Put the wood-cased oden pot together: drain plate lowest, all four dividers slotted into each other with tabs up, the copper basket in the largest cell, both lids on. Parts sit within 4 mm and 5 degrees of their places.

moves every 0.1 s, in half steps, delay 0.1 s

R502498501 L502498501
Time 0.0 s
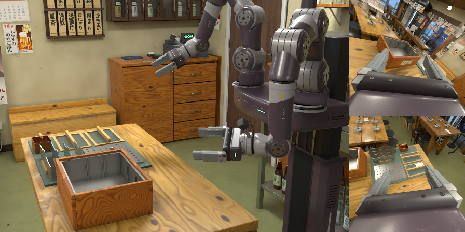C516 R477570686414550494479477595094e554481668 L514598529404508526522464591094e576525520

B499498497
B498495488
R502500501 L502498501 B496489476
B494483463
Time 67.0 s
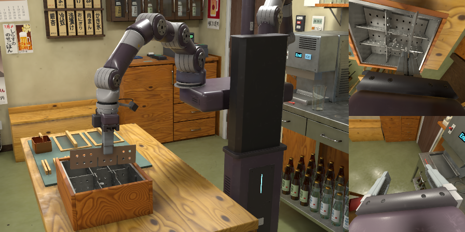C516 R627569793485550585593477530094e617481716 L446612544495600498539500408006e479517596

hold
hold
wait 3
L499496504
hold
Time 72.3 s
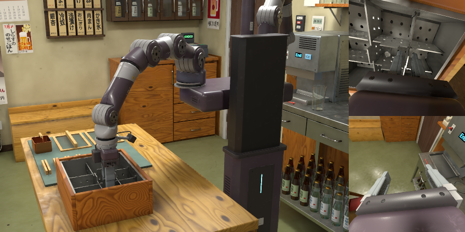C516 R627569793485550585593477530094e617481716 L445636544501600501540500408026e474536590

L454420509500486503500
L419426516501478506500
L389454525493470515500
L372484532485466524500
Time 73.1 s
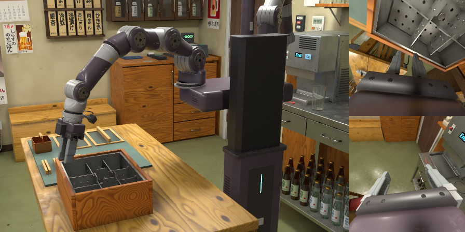C516 R627569793485550585593477530094e617481716 L406622556478596483570503429030e462528603

L392500587502472523500
L398502595512472517500
L405502603517472514500
L414502611520474514500
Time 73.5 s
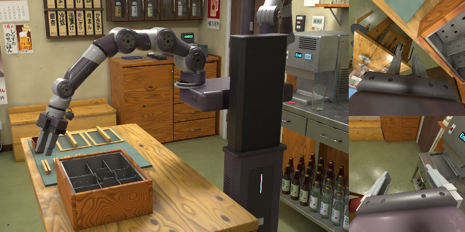C516 R627569794485550585593477530094e617481716 L383622574469593479583516446030e452530615

L422502617521474512500
L429502621521474509500
L437502627521472509500
L444504630521472509500
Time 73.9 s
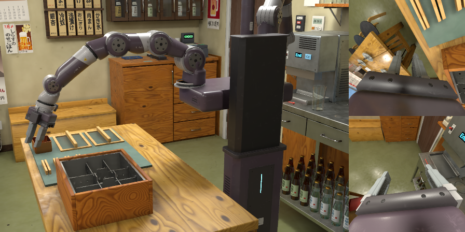C516 R627569794485550585593477530094e617481716 L367623598466593486590528467030e444534626

L453502632522472508500
L463502633525470508500
L475502637527468504500
L484502639529468503500
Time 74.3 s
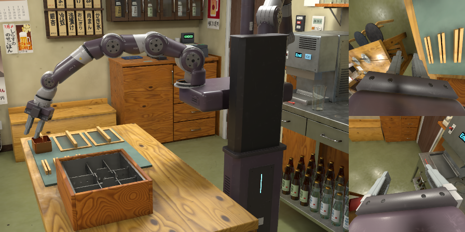C516 R627569794485550585593477530094e617481716 L358624626463593493593536493030e440537639

L492502639529468503500
L499502636526466506500
L509502624518464510500
L513502610510464510500
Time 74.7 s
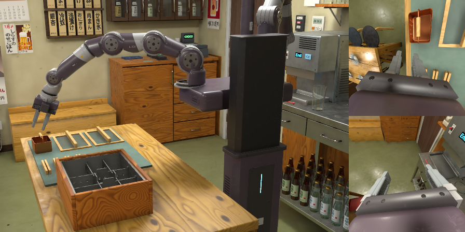C516 R627569794485550585593477530094e617481716 L356625655461592500590538523030e438536653

L509512580505472509500
L501524555502478507500
L496526527
L494520508500496503500
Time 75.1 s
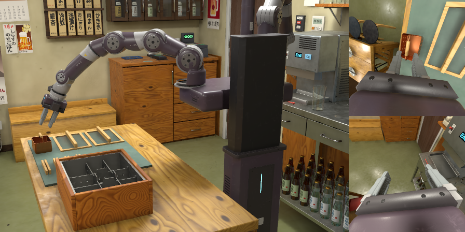C516 R627570794485550585593477530094e617481716 L357628670456590494581542540030e439536665

L496510499
hold
L503496500500500500500
L503496500
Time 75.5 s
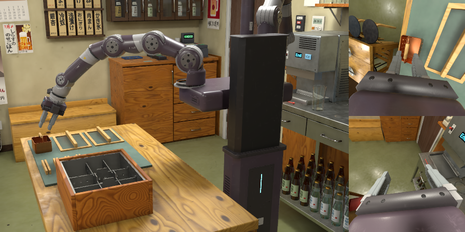C516 R627569794485550585593477530094e617481716 L356631671456589494581543541030e439540666

hold
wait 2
L503496497
L504496495
hold
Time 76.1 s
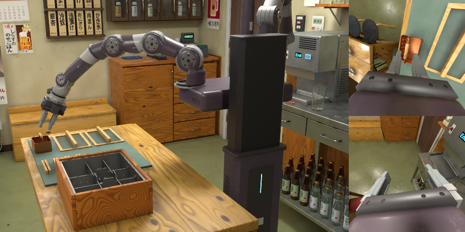C516 R627569794485550585593477530094e617481716 L356631671456590494581542541030e439540666

hold
hold
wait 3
L497506497
L493516496
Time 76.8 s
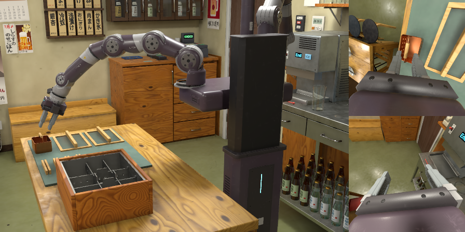C516 R627569794485550585593477530094e617481716 L356631670456590494581542541030e439539665

L487530494
L481540495
L479542493500498500500
L483536496
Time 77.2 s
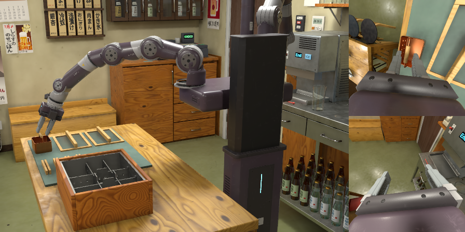C516 R627569794485550585593477530094e617481716 L353638669456590494581542541030e437548665

L487526497
L493516496
L497506497
hold
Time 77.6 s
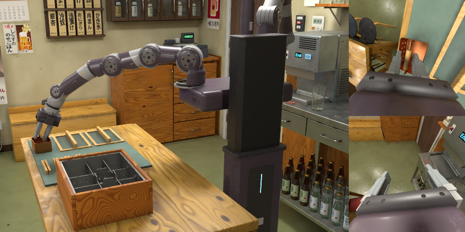C516 R627569794485550585593477530094e617481716 L350643669457590494581542542030e436559665

hold
L503496500500502500470
hold
hold
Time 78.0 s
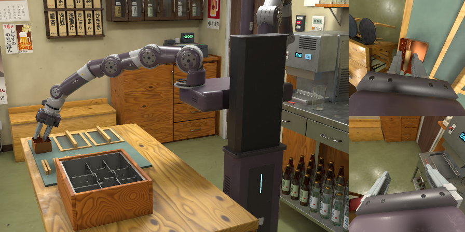C516 R627569794485550585593477530094e617481716 L350643669457590494581542541014e436560665

hold
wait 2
L503486500
L503472500
L501444498
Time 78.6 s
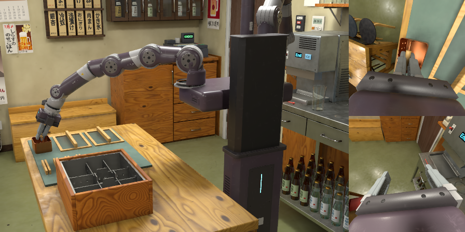C516 R627569794485550585593477530094e617481716 L350643669457590494581542541011e436559665

L504420495
L508394484
L520384467
L531390437
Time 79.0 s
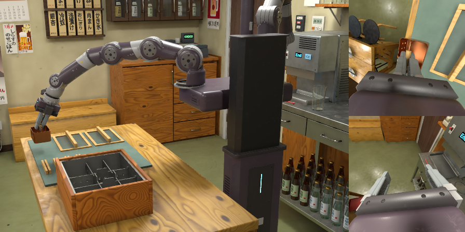C516 R627569794485550585593477530094e617481716 L350628668456590494581542541011e437544664

L542410411
L552442390500502500500
L559470381
L565486374
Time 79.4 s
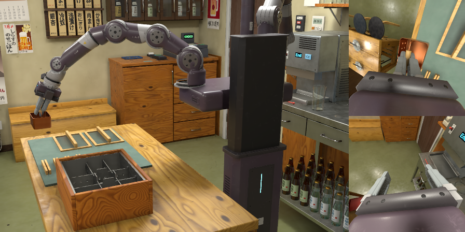C516 R627569794485550585593477530094e617481716 L358610651456589495581543540011e443523654

L566492376498502499500
L568496377
L569496378
L574496379
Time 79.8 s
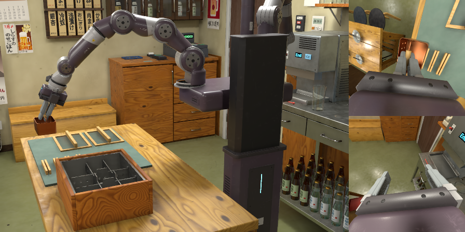C516 R627569794485550585593477530094e617481716 L371609625456590495582543539011e450514640

L578496380498502499500
L581496383
L584496385500502500500
L587496388500502500500
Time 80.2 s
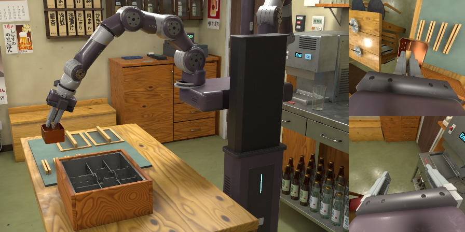C516 R627569794485550585593477530094e617481716 L386608601456590496582542538011e459511627

L587496391498502499500
L582498404
L577500416
L562510434498502499500
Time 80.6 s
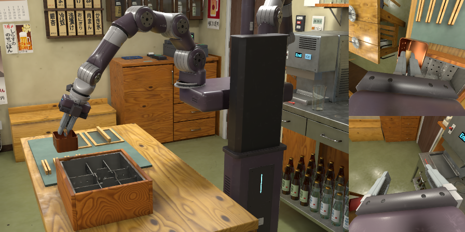C516 R627569794485550585593477530094e617481716 L403608578456590497583542537011e469511615

L547520453
L526524475
L509520492
L503512500
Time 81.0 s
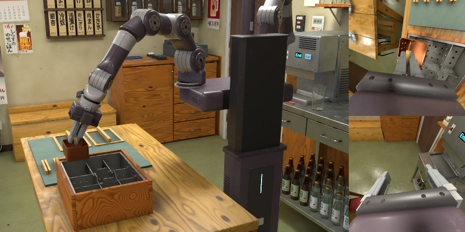C516 R627569793485550585593477530094e617481716 L413611568456590497583542536011e474514609

hold
hold
hold
L502496501
hold
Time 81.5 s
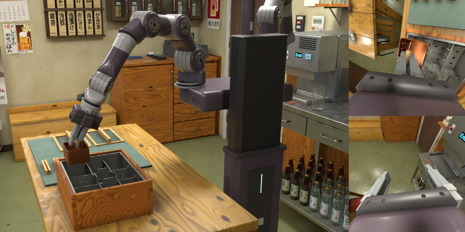C516 R627569794485550585593477530094e617481716 L413613567456590497583542536011e474515608

L502496504
hold
hold
L500498503
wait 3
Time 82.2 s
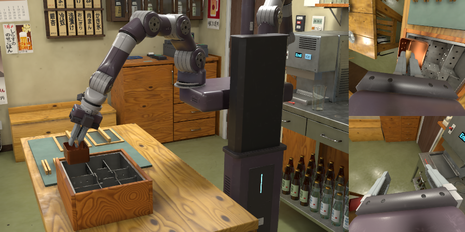C516 R627569794485550585593477530094e617481716 L413613568456590497583542536011e474515608

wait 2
L499508502502500501500
L497520500
L499534502502500501500
L500546503
L500550503
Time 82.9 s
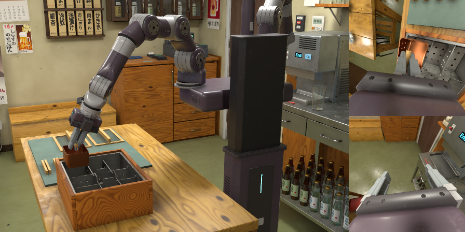C516 R627569794485550585593477530094e617481716 L413618568456590498583542536011e473519607

L500554503
L502552501500500500500
L502552501
L502546501
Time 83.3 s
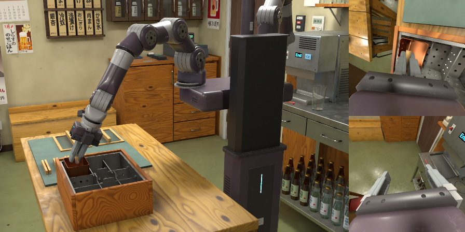C516 R627569794485550585593477530094e617481716 L412629568456590498583542536011e471527605

L500538503
L503526503
L503514503
L502504501
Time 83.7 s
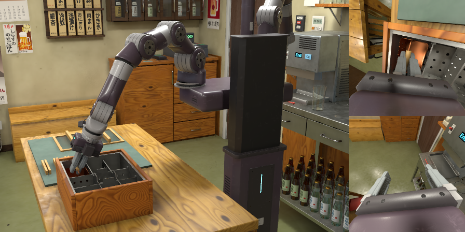C516 R627569794485550585593477530094e617481716 L412638568455590498583542536011e469534603

hold
hold
hold
L500498503500500500519
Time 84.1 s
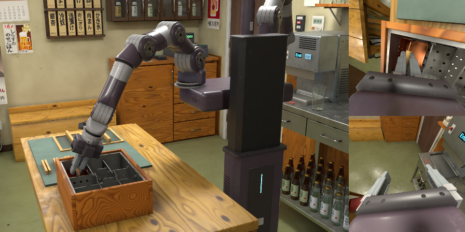C516 R627569794485550585593477530094e617481716 L413639568456590498583542536011e469535603

hold
hold
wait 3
L506488499
L512474502
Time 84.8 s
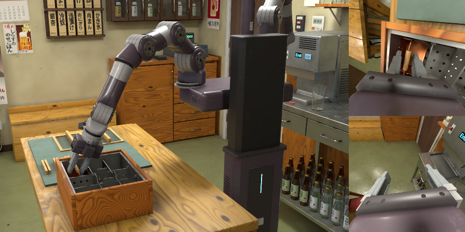C516 R627569794485550585593477530094e617481716 L413639568456590498583542536030e469535603

L519450502
L516428508
L498420534503500497500
L472426565508502494504
